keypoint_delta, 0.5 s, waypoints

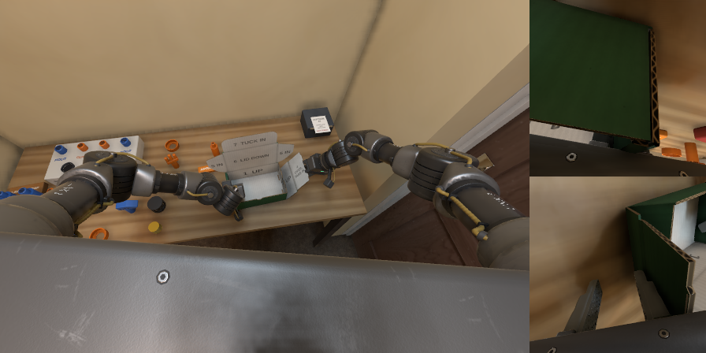R 138 782 422, -60 80 3, -79 -58 -22, 41. L -142 807 377, -13 81 57, -98 0 -22, 9. Base. Head 4 62. Camera 834, 0 88 47, 100 0 0

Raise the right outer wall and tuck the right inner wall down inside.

R496519500485499499469462490 L501511497508495510491494506 B500500501 E500500
